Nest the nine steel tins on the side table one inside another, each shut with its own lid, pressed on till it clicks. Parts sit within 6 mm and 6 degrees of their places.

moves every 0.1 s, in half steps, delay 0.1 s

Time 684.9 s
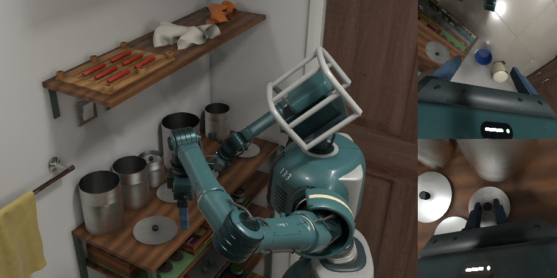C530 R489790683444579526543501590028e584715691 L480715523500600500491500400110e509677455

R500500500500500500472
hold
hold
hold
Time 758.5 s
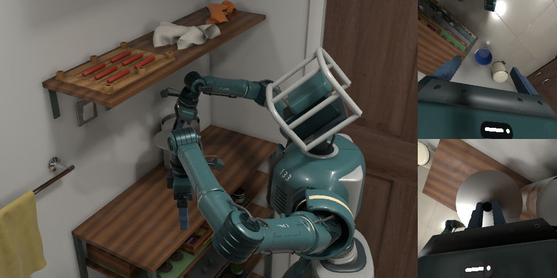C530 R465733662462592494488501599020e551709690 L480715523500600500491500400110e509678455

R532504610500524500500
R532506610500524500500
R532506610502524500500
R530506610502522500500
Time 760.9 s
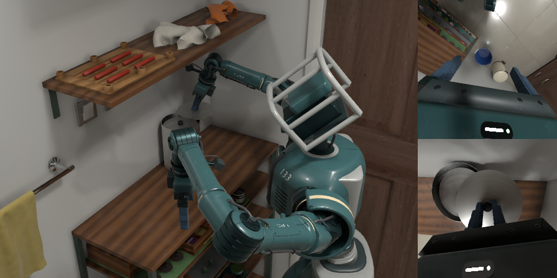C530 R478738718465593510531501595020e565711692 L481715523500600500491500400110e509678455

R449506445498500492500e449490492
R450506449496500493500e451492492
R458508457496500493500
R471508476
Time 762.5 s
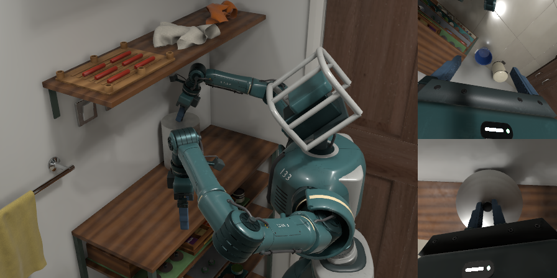C530 R465743707463592511531501595020e557711691 L481715523500600500491500400110e509677455

R496534501
R496542501
R496542501499500494500
R496536501
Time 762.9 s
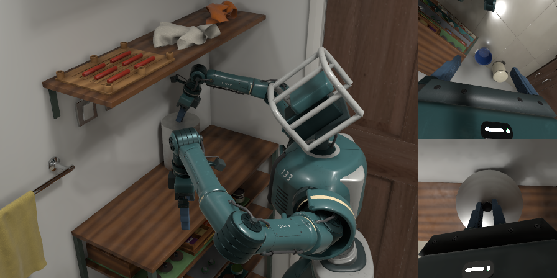C530 R465743707462592512531501595021e557711691 L481715522500600501491501400110e509677455

R498518500499498494500
R498500500499498496500
R500494500500498498500
R500490500
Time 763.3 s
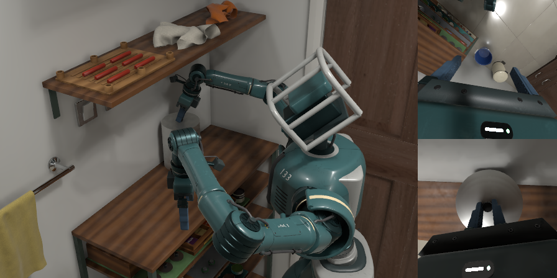C530 R465743707464592511531501595020e557711691 L480715523500600500491500400110e509678455

R498490500500500502500
hold
hold
hold
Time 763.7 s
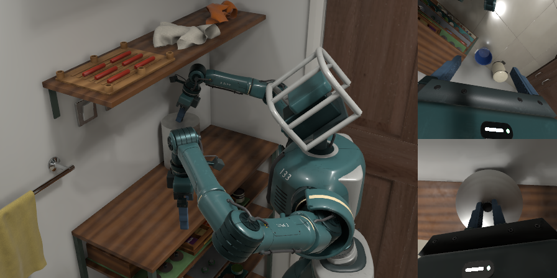C530 R465743707464593511531501595020e557711691 L480715523500600500491500400110e509677455

R500492500
R498496500500500502510
R498496500500500502508
hold
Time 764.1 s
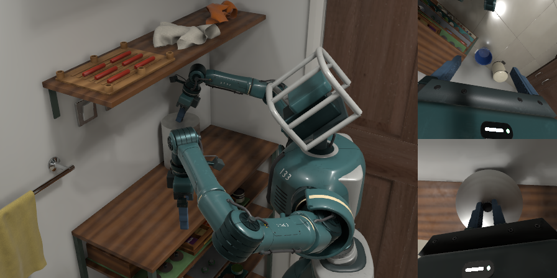C530 R465743707463592511531501595025e557711691 L480715523500600500491500400110e509677455

hold
R502500500500500498532
R502480500
R506458499
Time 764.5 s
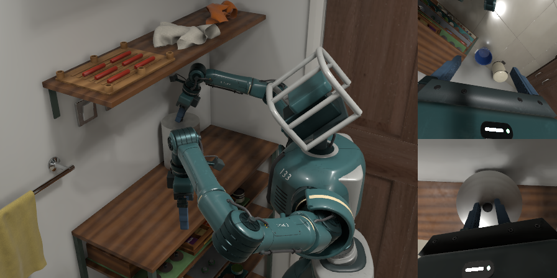C530 R465742707464593511531501595036e557711691 L480715523500600500491500400110e509677455

R525452492
R549458483
R575466477
R592474471
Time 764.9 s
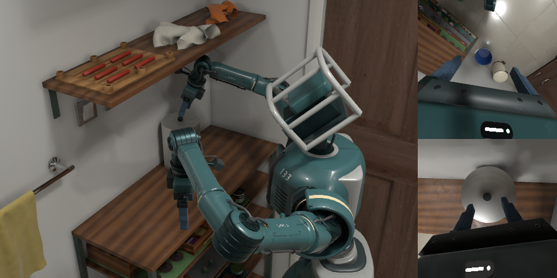C530 R472733705463592511531501595060e560710692 L480715523500600500491500400110e509677455

R595480470
R592484471
R572488476
R551492483e543510497
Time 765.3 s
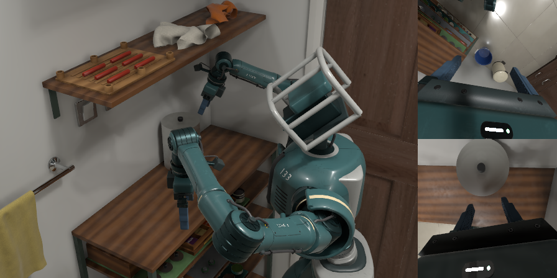C530 R491729699463592511531501595060e577711692 L480715523500600500491500400110e509677455

R527496491e520508499
R509500496e506504500
Re502500500
hold
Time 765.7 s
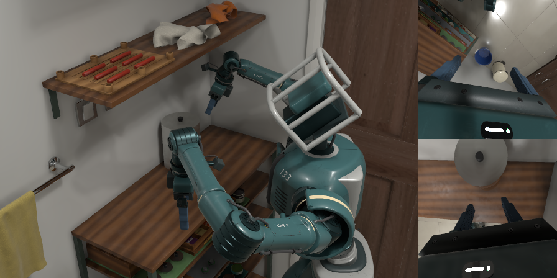C530 R496728697463592511530501595060e582712691 L480715523500600500491500400110e509678455

hold
hold
hold
hold
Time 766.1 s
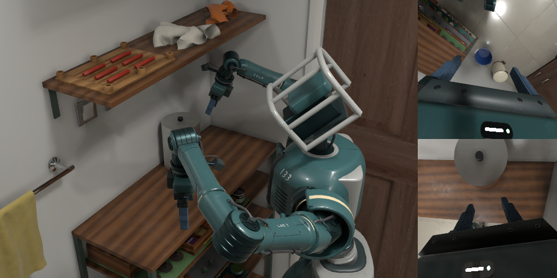C530 R496728697464593511530501595060e582712691 L480715523500600500491500400110e509677455

hold
hold
hold
hold
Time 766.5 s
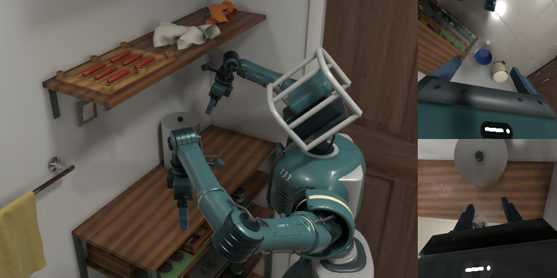C530 R496728697464593511530501595060e582712691 L480715523500600500491500400110e509678455

hold
hold
hold
hold
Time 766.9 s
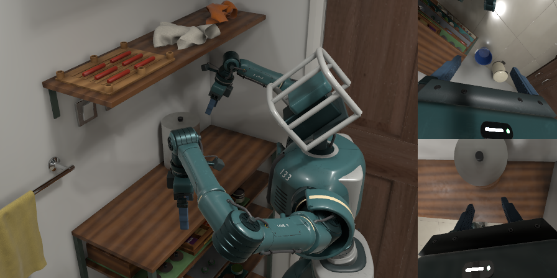C530 R496728697464593511530501595060e582712691 L480715523500600500491500400110e509678455

done
